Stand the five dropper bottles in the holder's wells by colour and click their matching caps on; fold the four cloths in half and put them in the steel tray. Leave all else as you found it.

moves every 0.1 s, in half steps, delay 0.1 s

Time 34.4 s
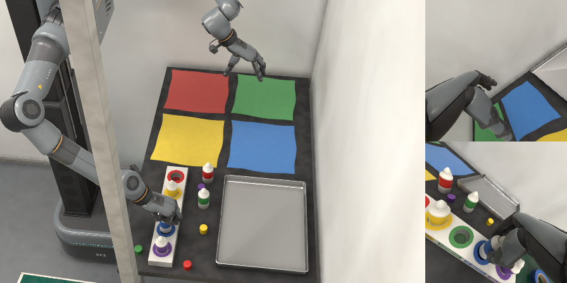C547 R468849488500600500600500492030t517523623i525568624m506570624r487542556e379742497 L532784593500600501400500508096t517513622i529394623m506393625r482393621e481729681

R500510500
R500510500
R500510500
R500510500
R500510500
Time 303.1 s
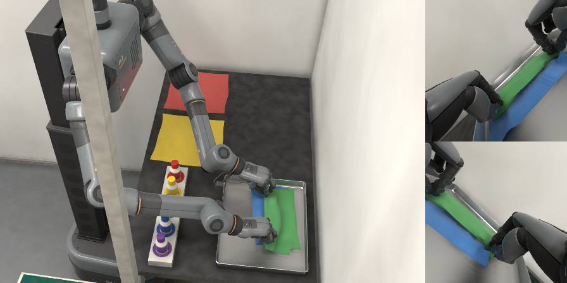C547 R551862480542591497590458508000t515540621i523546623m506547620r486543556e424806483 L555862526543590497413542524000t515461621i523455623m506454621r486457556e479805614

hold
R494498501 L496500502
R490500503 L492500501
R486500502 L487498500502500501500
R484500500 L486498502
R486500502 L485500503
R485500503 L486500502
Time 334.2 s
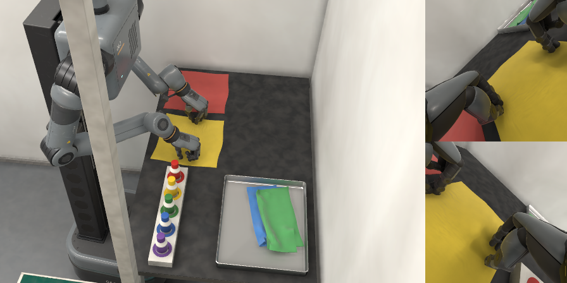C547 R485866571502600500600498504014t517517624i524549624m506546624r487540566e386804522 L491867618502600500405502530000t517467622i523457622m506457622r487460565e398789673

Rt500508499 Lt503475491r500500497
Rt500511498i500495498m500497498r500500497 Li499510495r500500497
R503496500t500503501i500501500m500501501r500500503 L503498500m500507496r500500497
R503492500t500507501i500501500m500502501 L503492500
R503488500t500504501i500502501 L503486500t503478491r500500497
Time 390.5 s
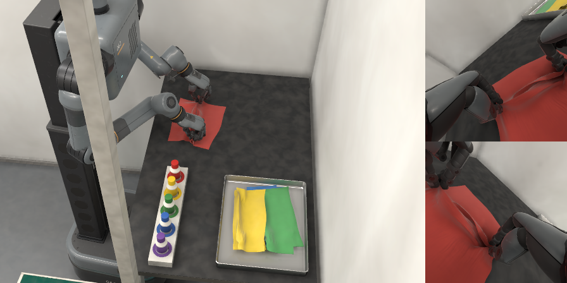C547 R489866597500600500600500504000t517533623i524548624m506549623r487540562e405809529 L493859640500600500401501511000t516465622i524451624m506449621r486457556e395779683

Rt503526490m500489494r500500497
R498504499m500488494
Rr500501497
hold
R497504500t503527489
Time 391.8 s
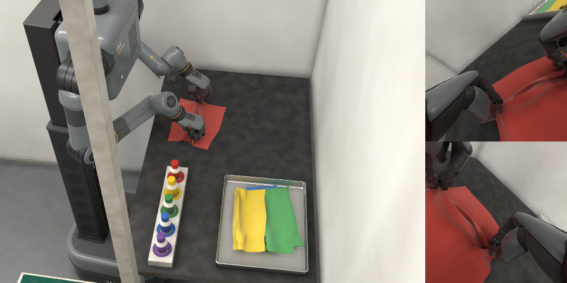C547 R489865596500600500600500504000t517533623i524548624m506548624r486543556e404809528 L494858640500600499401501511000t516465622i524451624m506449621r486457556e395779683

R505474494499500502500 L502496497502500501500
R510472490 L505492494
R516470487 L510486490
R519470482 L517482485
R525472479 L523478480
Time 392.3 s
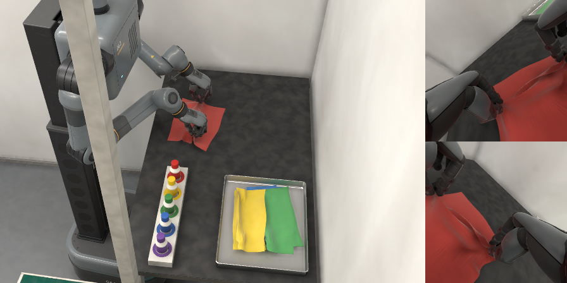C547 R491857594499600500600501504000t517533623i524548624m506548624r486543556e405809528 L495856638500600500401500511000t516465622i524451624m506449621r486457556e397780683

R529474477e525502482 L529476480500502500500
R533474475e538500469 L533476478
R536476475500498500500e547498463 L536478475500502500500
R537476476e548496462 L534478473500502500500
R536476475e541496471 L534476476500502500500
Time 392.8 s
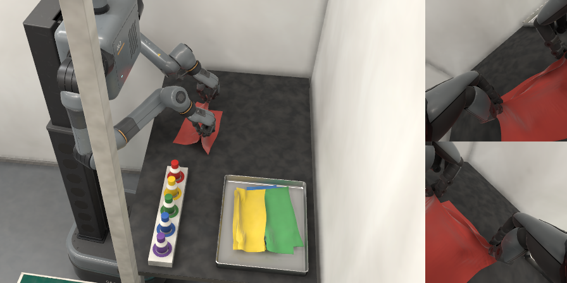C547 R500850587499600500600501505000t517533623i524548624m506548624r486543556e415809520 L504850632500600500401500513000t516465622i524451624m506449621r486457556e406786683

R534474476e529496482 L534474476500502500500
R534476476 L534474476500502500500
R536476475500498500500 L536476475500502500500
R536476475 L536478475500502500500
R534476473500498497500 L533478475498502499500
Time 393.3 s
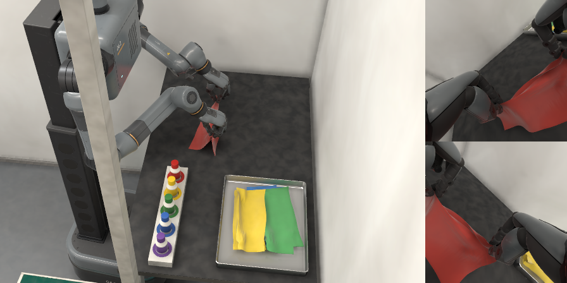C547 R510844580499600500600501506000t517533623i524548624m506548624r486543556e422807516 L513843625500600500401500514000t516465622i524451624m506449621r486457556e418792682

R534476473 L533476475500502497500
R533476475 L533474475500502497500
R533476475500500497500e512498502 L534476473
R534476473e512498502 L534478473498502499500
R534478473 L534476473500504497500
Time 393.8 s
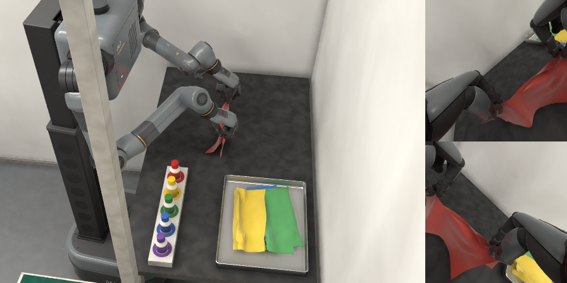C547 R519837573501600500600499507000t517533623i524548624m506548624r486543556e426807515 L523836618502600500401502516000t516465622i524451624m506449621r486457556e429796678

R534476473500498497500 L533476475
R532478472 L531478474
R530480472 L531480471500502497500
R525484472501500498500 L528482471e540506488
R525484472500500497500 L524486473500502497500
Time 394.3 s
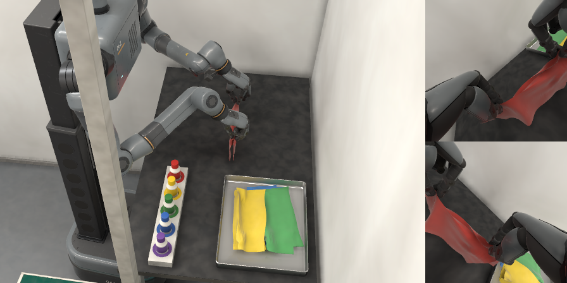C547 R528831565503600500600497508000t517533623i524548624m506548624r486543556e431805512 L532831610504600500402504518000t516465622i524451624m506449621r486457556e441799674

R521486473500498497500 L523488475
R520490475 L520488475498502499500
R517492475500500497500 L517490475498502499500
R515492478500500497500 L515492478500502497500
R512492482 L512494482500502497500
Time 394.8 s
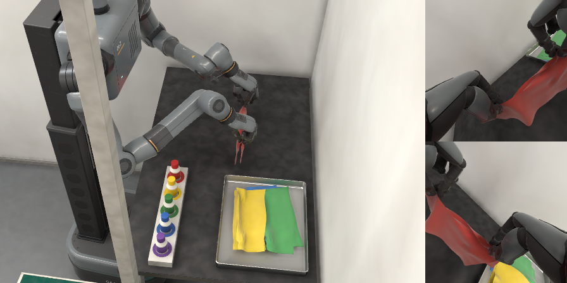C547 R534828558505600500599495509000t517533623i524548624m506548624r486543556e433803509 L538828603505600499402505520000t516465622i524451624m506449621r486457556e448800669

R511494483501498498500 L511494483
R510494485 L510494487
R510496487 L509496489498502499500
R507496491 L507496491
R505496494 L505498494
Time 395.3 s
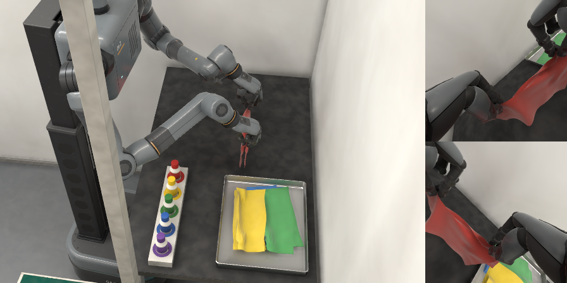C547 R537827554506600501599494510000t517533623i524548624m506548624r486543556e434803507 L540826599506600498402506521000t516465622i524451624m506449621r486457556e451801667

R502498497 L501498496501500498500
hold
hold
L500500500
hold
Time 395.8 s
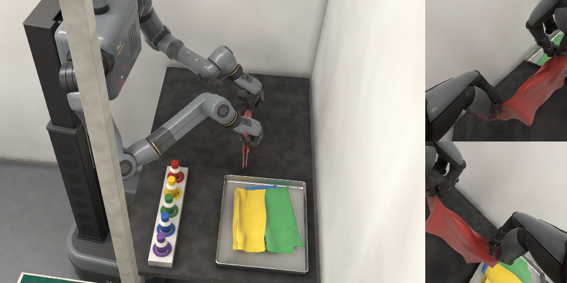C547 R537827553506600501599494509000t517533623i524548624m506548624r486543556e435802507 L541826598507600499403507522000t516465622i524451624m506449621r486457556e452801666

hold
hold
hold
hold
hold
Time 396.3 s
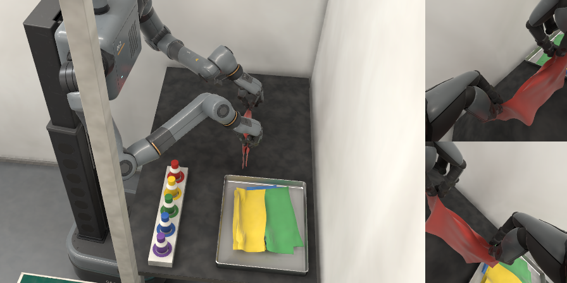C547 R537827553506600501599494509000t517533623i524548624m506548624r486543556e435802507 L541826598507600499403507522000t516465622i524451624m506449621r486457556e452801666

hold
hold
hold
hold
hold
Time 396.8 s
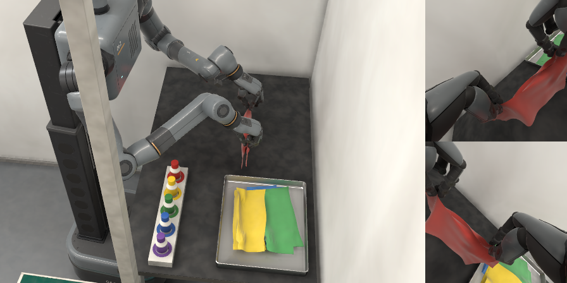C547 R537827553506600501599494509000t517533623i524548624m506548624r486543556e435802507 L541826598507600499403507522000t516465622i524451624m506449621r486457556e452801666

hold
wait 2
R502498494498500499500 L502498494
R503496487500500497500 L504498488
R506494479 L507498482500500497500
R508494473500500497500 L507496475
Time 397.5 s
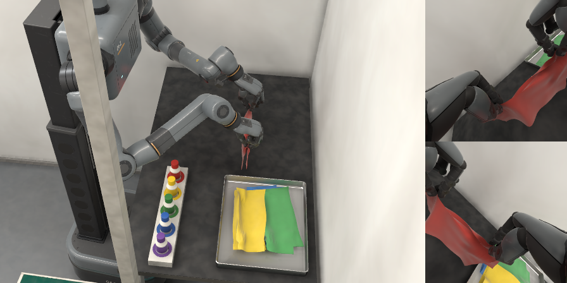C547 R538826551507600500599493510000t517533623i524548624m506547624r486543556e434802506 L542826596507600499403508522000t516465622i524451624m506449621r486457556e453801666

R511492467499500494500 L509496466498500496500
R511492460499500494500 L513496462499500494500
R513488454499500494500 L515494456499500494500
R516488448499500494500 L516492451501500493500
R517488447501500493500 L517494447499500492500
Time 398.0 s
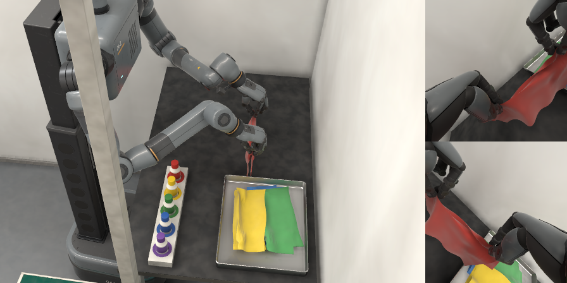C547 R542823539512599500599488510000t517533623i524548624m506547624r486543556e433801501 L545824584513599498403513522000t516465622i524451624m506449621r486457556e458803657

R517486447499500492500 L517494447499500492500
R517486447498500493500 L517492447499500494500
R518486445499500494500 L517492447499500494500
R518488445501500493500 L517496447499500492500
R516490444499500492500 L515496446499500492500e523494467
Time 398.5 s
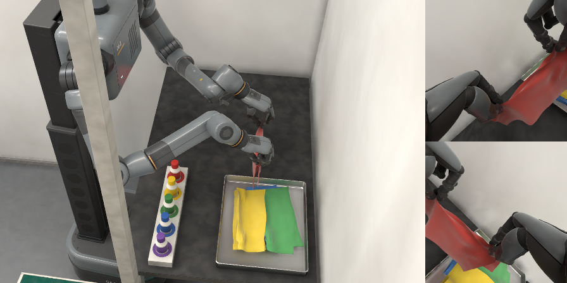C547 R547820524519598500598481510000t517533623i524548624m506547624r486543556e431798494 L550823569519598498404519521000t516465622i524451624m506449621r486457556e465803646

R514494444498500493500 L514498444498500493500
R512496446501500493500 L514498444498500493500
R512496443501500493500 L512500443501500493500e527490466
R512496443499500494500e494484472 L512500443501500493500e540480476
R513496442498500493500 L514500444498500493500e542476477
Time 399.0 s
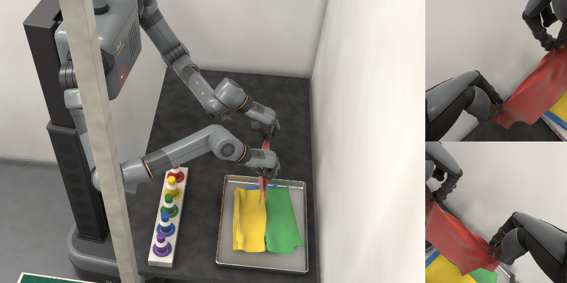C547 R550818509525597499596475510000t517533623i524548624m506547624r486543556e429795488 L554822554526597498406526521000t516465622i524451624m506449621r486457556e473799636

R515496443499500492500 L514502444498500493500e544472477
R512498446499500494500 L512502443499500494500e549466477
R512496446499500494500 L512500443499500494500e551462474
R512496443501500493500 L512500446499502494500e541464468
R512496443501500493500 L514500444498502493500e522474459
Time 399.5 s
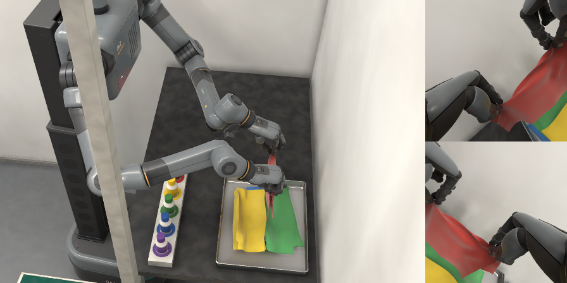C547 R554818493531595499595469510000t517533623i524548624m506547624r486543556e428790482 L558823538532595497407531521000t516465622i524451624m506449621r486457556e485790628

R514496444498500493500 L512500443498500493500e511480450
R514498444498500493500 L511502445499500494500
R514508450499500494500 L513512452499500494500
R513524462501500496500 L513526462499500494500
R505540481 L503540480
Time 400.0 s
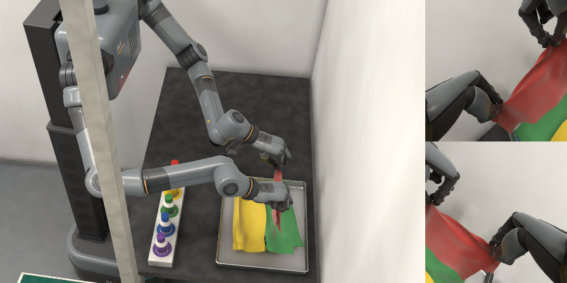C547 R558819480536593498593464510000t517533623i524548624m506547624r486543556e429787479 L562824525536593497409536521000t516465622i524451624m506449621r486457556e487786617

R492550497 L492550497
R479552504 L479552504
R469548503 L466548504
R465544503 L459544503
R462542503 L459542503
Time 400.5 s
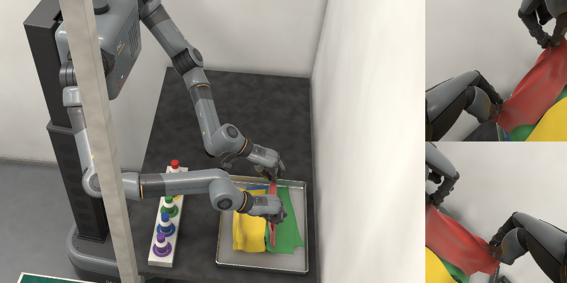C547 R552833479537593498593464510000t517533623i524548624m506547624r486543556e424791481 L555839524537593496410537521000t516465622i524451624m506449621r486457556e482789614

R462544503 L459542503
R463544501 L461542504
R465544503 L459540503e485512506
R466544504 L459538503499500502500
R468544502499500502500 L458536505500500503500
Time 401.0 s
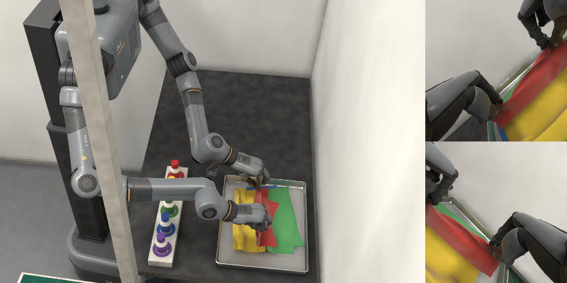C547 R542845479537593498593463510000t517533623i524548624m506547624r486543556e415794484 L544850525537593496409537521000t516465622i524451624m506449621r486457556e477793615

R469542501500500503500 L461532504500500503500
R474536500500500503500 L465528503500500503500
R479534501 L469524501
R480530502500500503500 L473520502500500503500
R483526502 L478514503
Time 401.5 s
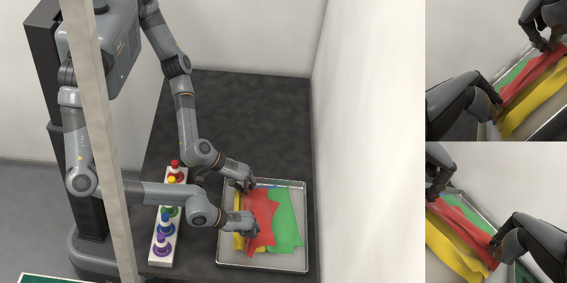C547 R535855480535594498593466510000t517533623i524548624m506547624r486543556e411795485 L535858525535594496409535521000t516465622i524451624m506449621r486457556e472796616

R489522501 L480512502
R490518503 L483510502
R492512501 L487506500
R494510501499500502500 L493504499500500503500
hold
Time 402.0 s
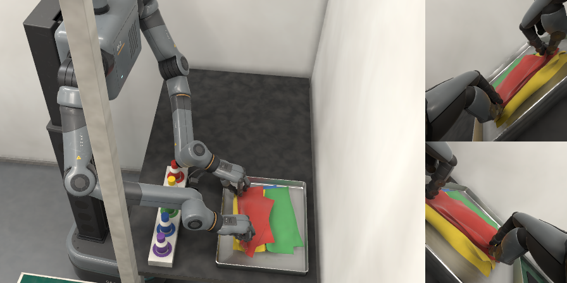C547 R533860480534594498594466510000t517533623i524548624m506547624r486543556e410796486 L531860526534594496408534521000t516465622i524451624m506449621r486457556e470798616

L499500502500500500500
L499500502
hold
hold
R504496498 L503496500
R507492498 L508492499
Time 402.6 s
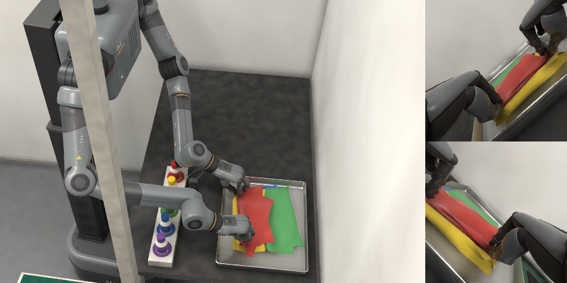C547 R533860480534594498594467510000t517533623i524548624m506547624r486543556e410796486 L531860526534594497408534521000t516465622i524451624m506449621r486457556e470798617

R511486499 L513488500
R516482500501500498500 L516484500500500497500
R520478501 L520480501
R523474500 L524476499500500497500
R524468499501502498500 L527472498e520490501
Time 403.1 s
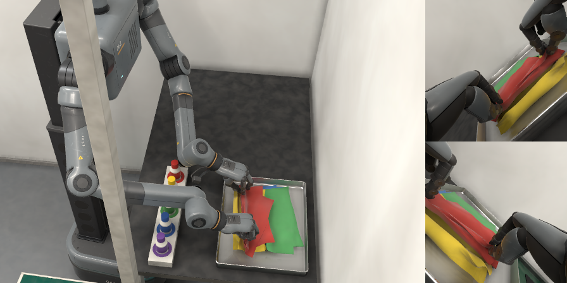C547 R536856480534594498593466510000t517533623i524548624m506547624r486543556e413795485 L534857525535594496409535521000t516465622i524451624m506449621r486457556e472797617

R527466498 L528468500
R527466498 L528466500500500497500
R524464499498500499500 L528464500
R524462499500500497500 L530464498
R522464497 L530464498501500498500
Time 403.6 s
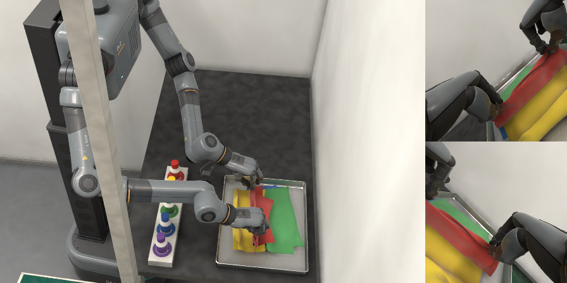C547 R544846479535593498593465509000t517533623i524548624m506547624r486543556e418794484 L543847525537593496409537521000t516465622i524451624m506449621r486457556e477794617

R524464496 L530464498
R522464497 L530464498
R521464499 L530466498498500499500
R520466501 L531466499
R518466499500500497500 L531466499
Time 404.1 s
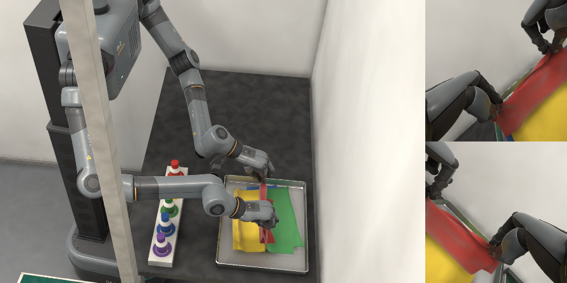C547 R550836478536593498593465509000t517533623i524548624m506547624r486543556e423791481 L551837524537593496410537521000t516465622i524451624m506449621r486457556e481791616

R517466498 L531466499
R514470498 L530468498e519482495
R514470498 L528470500
R511474499 L526472500
R510476500 L521476499
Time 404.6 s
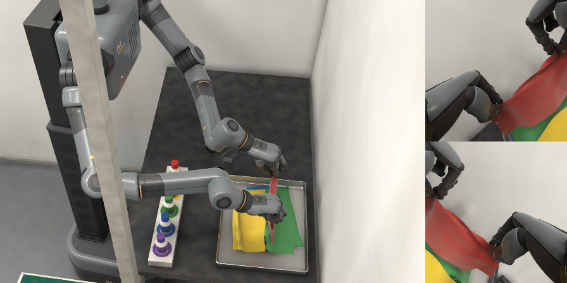C547 R554828478537593498593463509000t517533623i524548624m506547624r486543556e426789480 L559829524537593496410537521000t516465622i524451624m506449621r486457556e485787615

R507478501 L518476499
R506482499 L516480500
R504486501 L514484498
R503488500 L511486499
R503490500 L507490501
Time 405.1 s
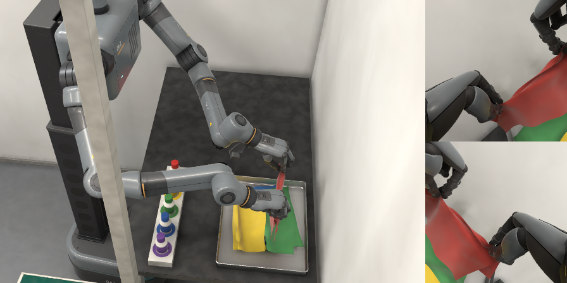C547 R557823478537593498593463509000t517533623i524548624m506547624r486543556e428788479 L564823523537593496410537521000t516465622i524451624m506449621r486457556e487784613

R503492500 L504492501
R500496500
hold
L500500500
hold
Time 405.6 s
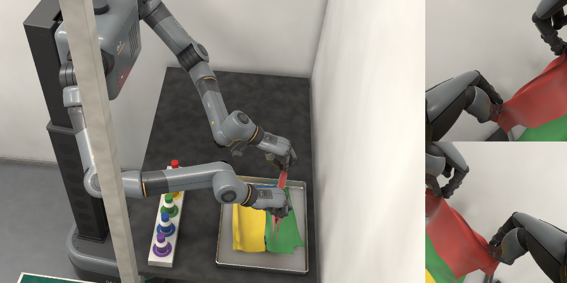C547 R557822478537593498593463509000t517533623i524548624m506547624r486543556e428787479 L565822523537593496410537521000t516465622i524451624m506449621r486457556e488783613

hold
hold
R500500497 L500500503
hold
R500498497 L500500503
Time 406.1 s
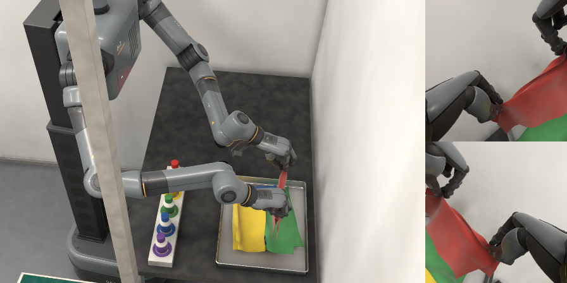C547 R557822478537593498593463509000t517533623i524548624m506547623r486543556e428787478 L565822523538593496410538521000t516465622i524451624m506449621r486457556e488784613

L500500503
hold
R498500499 L499498504
R498500496 L501498506
hold
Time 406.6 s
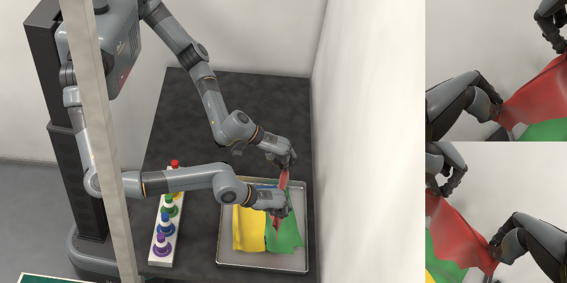C547 R557822477537593498593463509000t517533623i524548624m506547623r486543556e428787478 L565821524538593496410538521000t516465622i524451624m506449621r486457556e488784614

R500500503 L498500499
R500500503
L500500500
hold
hold
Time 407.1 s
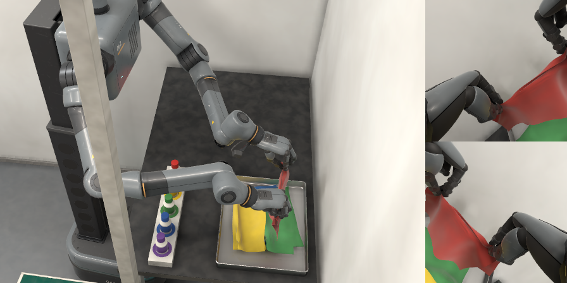C547 R557822477537593498593463509000t517533623i524548624m506547623r486543556e428787478 L565822524538593496410538521000t516465622i524451624m506449621r486457556e488784614

hold
hold
hold
hold
hold
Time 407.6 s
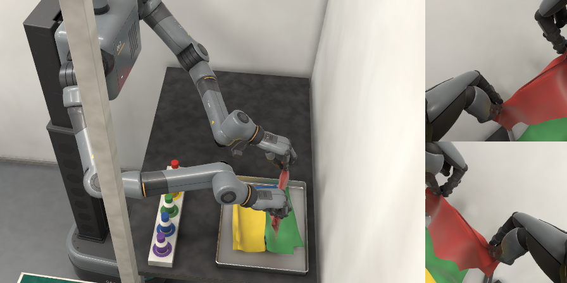C547 R557822477537593498593463509000t517533623i524548624m506547623r486543556e428787478 L565822524538593496410538521000t516465622i524451624m506449621r486457556e488784614

hold
hold
hold
hold
hold
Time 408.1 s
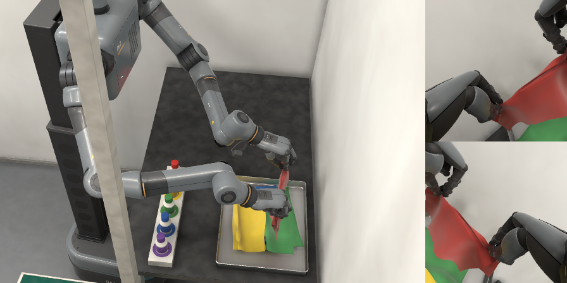C547 R557822477537593498593463509000t517533623i524548624m506547623r486543556e428787478 L565822524538593496410538521000t516465622i524451624m506449621r486457556e488784614

R498498506 L498498506
R497498510500498503500 L495494509
R493498515 L492490517
R490498523502500501500 L490486523500500503500
R489500530503500502500 L488484528499502504500
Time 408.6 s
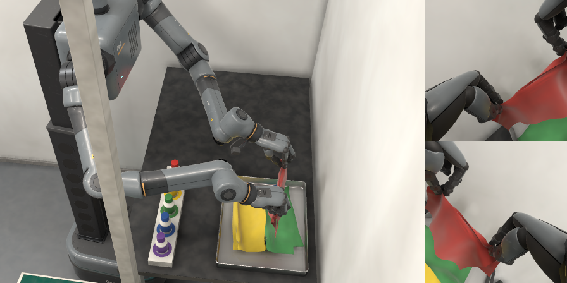C547 R555821481536593499593465510000t517533623i524548624m506547623r486543556e427788479 L564820527537593496409537521000t516465622i524451624m506449621r486457556e488785618

R488498534502500504500 L485480532
R485498542502500504500 L484478536498500503500
R482498545502498504500 L482476542498500503500e504506549
R482498545502498504500 L481474543499502504500e507502552
R485500547503500505500 L481476543499502504500e499504546
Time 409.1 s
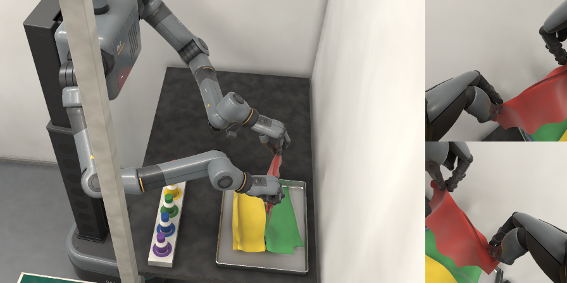C547 R551821492532595501594468510000t517533623i524548624m506547623r486543556e425791482 L559814537534594494409534522000t516465622i524451624m506449621r486457556e488788630

R487500548503500505500 L482476542499500504500e496506540
R489500550501498506500 L484476543501500506500
R490502551499500507500 L485476542501500506500
R493502551499500507500 L488476541501498506500
R493502551 L488476541501498506500
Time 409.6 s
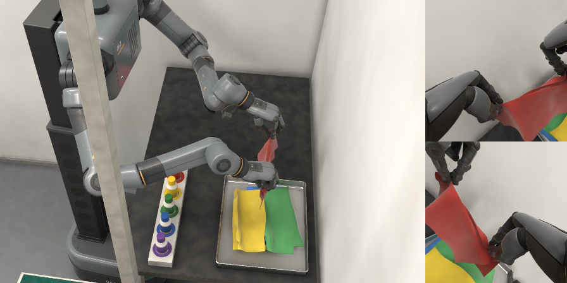C547 R548821506527596503596473509000t517533623i524548624m506547623r486543556e425795486 L555807549529595493407530522000t516465622i524451624m506449621r486457556e486790640

R493500548499500504500 L487478538502498504500
R492502542499500507500 L488480534502500504500
R494502536 L491482531502500504500
R497502533500500503500 L493486528502498504500
R498502529499500504500 L493486522502498504500
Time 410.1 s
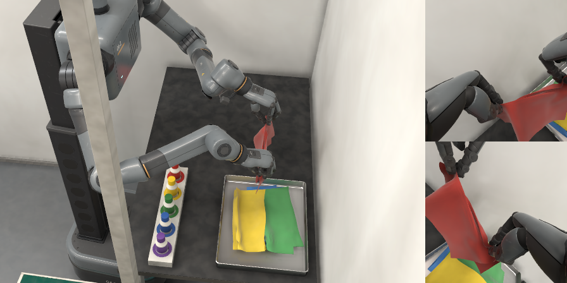C547 R547822517523597502597477509000t517533623i524548624m506547623r486543556e427797491 L552802558526597494406526521000t516465622i524451624m506449621r486457556e485790647

R497502523 L495488519
R496500517 L496490515
R497502513500500503500 L496492512500500503500
R498502509 L497494508
R499500504 L499498504
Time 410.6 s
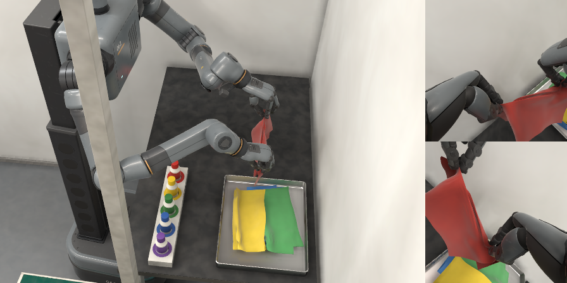C547 R546822522520598502597480510000t517533623i524548624m506547623r486543556e429798493 L550800562524597495405524521000t516465622i524451624m506449621r486457556e484790649

hold
hold
hold
R500502500t502524491i499489495m500492495r500500501
Rt501506498i501506501m500509500r500499504
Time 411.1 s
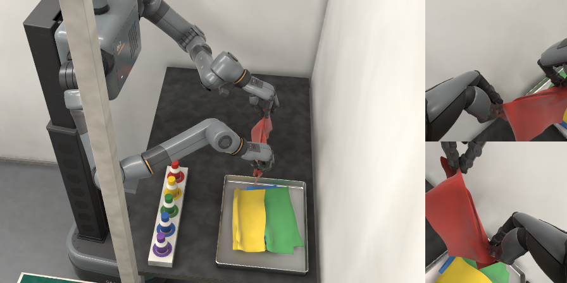C547 R546822522520598502597480510000t517533623i524547624m506547624r486543556e429798493 L550800562524597495405524521000t516465622i524451624m506449621r486457556e484790649

Rt500484501i503528502m500524502r500500507
Rt499474501i503535501m500535502r500498508
Rt499473501i503531499m500528501r500498507
Rt500486499m500517499
Rt500496499i501506499m500506499
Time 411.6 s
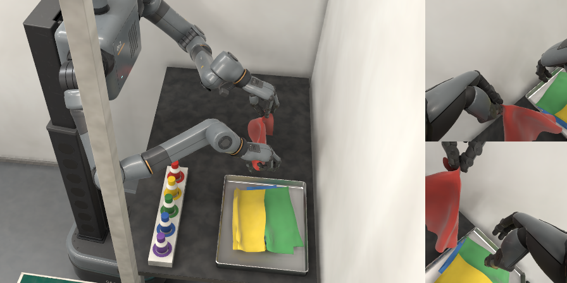C547 R546822522520598502597480510058t517509624i527584625m506583625r487540566e429798493 L550800562524597495405524521000t516465622i524451624m506449621r486457556e484790649

Rt500499500i500501500
hold
hold
hold
R499500502
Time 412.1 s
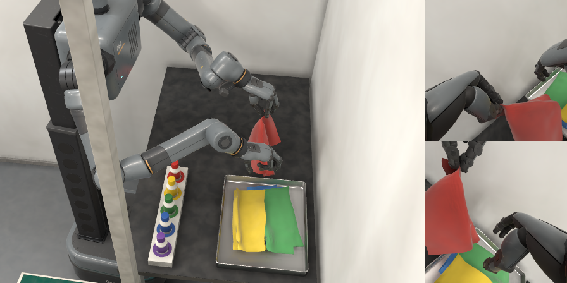C547 R546822522520598502597480510060t517508624i527585625m506585625r487540567e429798493 L550800562524597495405524521000t516465622i524451624m506449621r486457556e484790649

hold
R500502503
hold
hold
hold
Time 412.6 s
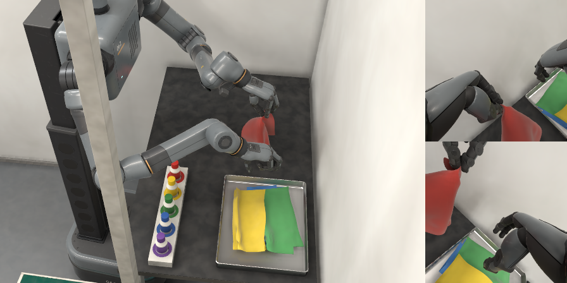C547 R546823523520598502597480510060t517508624i527585625m506585625r487540567e429798493 L550800562524597495405524521000t516465622i524451624m506449621r486457556e484790649

hold
hold
hold
hold
hold
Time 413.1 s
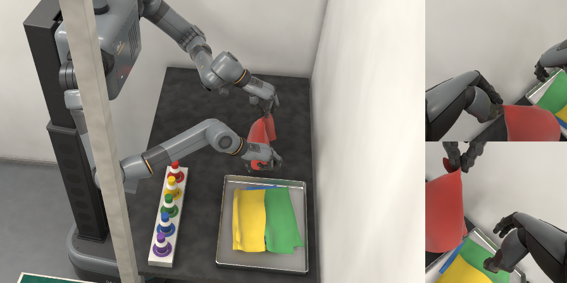C547 R546822523520598502597480510060t517508624i527585625m506585625r487540567e429798493 L550800562524597495405524521000t516465622i524451624m506449621r486457556e484790649

hold
hold
hold
hold
hold
